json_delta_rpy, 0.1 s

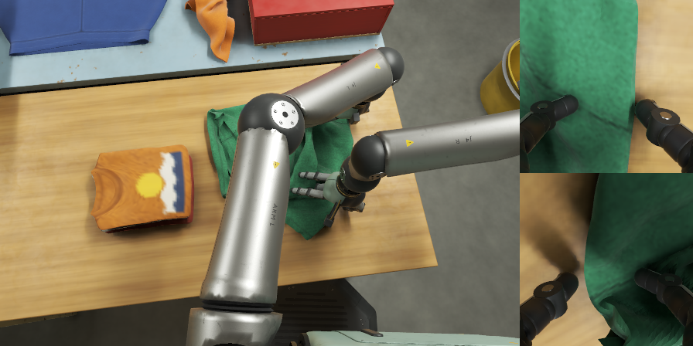R 404 17 22, -1 0 -100, 41 91 0, 45, tips 0 -32 145, 23 103 129, 0 30 147, -23 103 129. L 644 -5 25, 17 3 -98, 14 -99 0, 46, tips 0 33 145, 23 -102 129, 0 -30 146, -23 -103 129. Base. Camera 196 211 913, 30 0 -95, 3 -100 1

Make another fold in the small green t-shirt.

{"left": {"position": {"x": 0.1, "y": 0.4, "z": -0.3}}}
